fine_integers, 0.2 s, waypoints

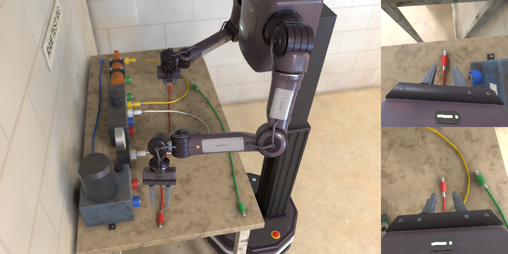R 377 -350 76, -7 -43 -90, -99 15 0, 40. L 503 341 75, 8 43 -90, 98 -19 0, 40. Base. Camera 513 1066 1088, -12 -72 -68, -99 17 -1
37704,-34992,7555,18038,-21049,4107,4017,50278,34102,7544,-21720,-17919,-4975,4016,0,0,0

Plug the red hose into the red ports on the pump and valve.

37657,-34942,7167,17787,-21220,4111,4017,50191,34125,7211,-21555,-18149,-4913,4016,-6,0,-1
